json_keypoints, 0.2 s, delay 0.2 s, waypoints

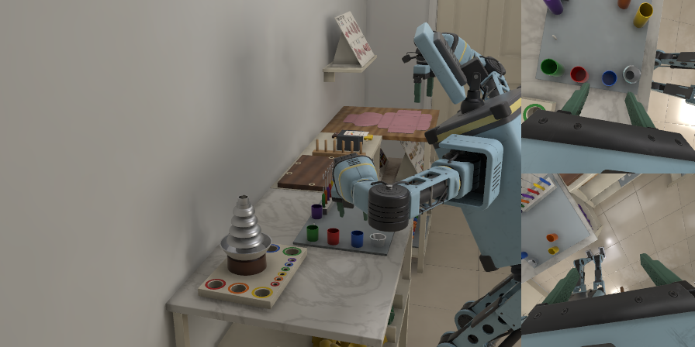R 387 -302 1195, 0 1 -100, 0 -100 -1, 110. L 375 277 936, 11 -42 -90, -97 -23 -1, 65. Base. Camera -383 1779 1676, 56 -76 -34, -81 -58 -4
{"right": {"points": [387.0, -302.3, 1315.3, 386.5, -236.7, 1195.6, 386.6, -366.7, 1195.0]}, "left": {"points": [361.8, 327.5, 1043.9, 333.5, 267.3, 935.4, 416.1, 286.6, 936.4]}, "base": [0.0, 0.0, 0.000]}

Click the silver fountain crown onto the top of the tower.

{"right": {"points": [386.5, -301.2, 1316.3, 386.6, -236.2, 1196.3, 386.6, -366.2, 1196.4]}, "left": {"points": [350.2, 285.3, 1024.8, 304.0, 236.5, 916.8, 388.7, 231.0, 916.3]}, "base": [0.1, 0.1, 0.000]}
